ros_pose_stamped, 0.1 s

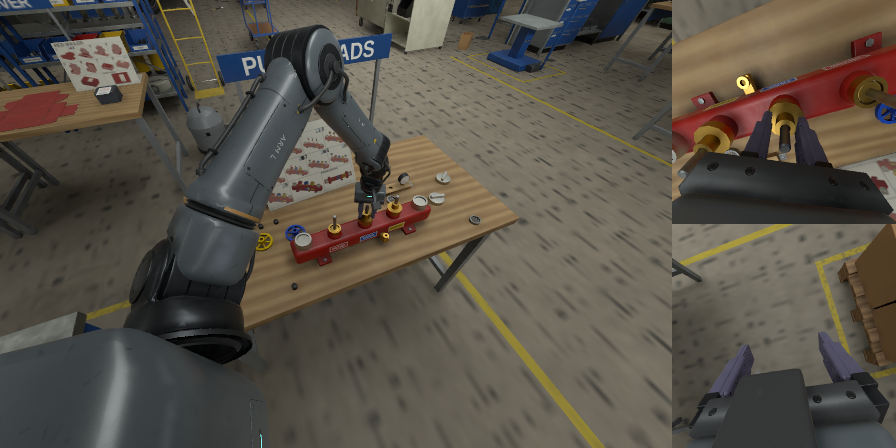R 349 -219 848, 48 0 -88, 0 -100 0, 94. L 430 580 956, 0 0 -100, -93 36 0, 34. Base. Head 75 52. Camera 180 73 1594, 16 60 -78, 96 -26 0
right_pose: {position: {x: 0.3486, y: -0.2192, z: 0.8479}, orientation: {x: -0.969, y: 0.000, z: -0.245, w: 0.002}}
right_gripper: {position: 0.0940}
left_pose: {position: {x: 0.4295, y: 0.5801, z: 0.9557}, orientation: {x: -0.564, y: 0.826, z: 0.000, w: 0.000}}
left_gripper: {position: 0.0337}
base: {forward: 0.0000, left: 0.0000, turn_left: 0.000}
head: {pan: 1.305, tilt: 0.900}

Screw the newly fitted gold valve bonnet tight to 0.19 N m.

right_pose: {position: {x: 0.3485, y: -0.2192, z: 0.8479}, orientation: {x: -0.969, y: 0.000, z: -0.245, w: 0.002}}
left_pose: {position: {x: 0.4286, y: 0.5804, z: 0.9557}, orientation: {x: -0.677, y: 0.736, z: 0.000, w: 0.000}}
head: {pan: 1.304, tilt: 0.901}
